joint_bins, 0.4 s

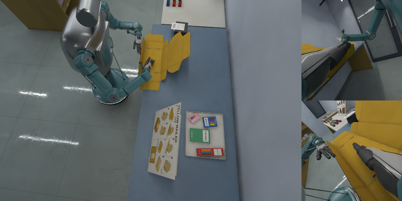R joints 50 29 -38 98 91 -80 31, 437 -39 817, -72 51 -48, 68 64 -35, 33, tips 56 104 74, 27 143 97, 12 161 92. L joints 4 28 -4 122 92 -69 -43, 366 104 774, -10 -63 -77, -43 72 -54, 28, tips 55 -104 75, 27 -143 97, 8 -150 105. Torso joints 179. Base. Camera 646 -769 1920, -7 35 -93, 99 13 -3

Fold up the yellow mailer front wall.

130 127 128 124 128 127 126 46 128 128 128 128 128 128 129 124 131 178 139 109 104 117 107 152 84 128 128 128 128 128 128 127 126 126 128 128 128 128
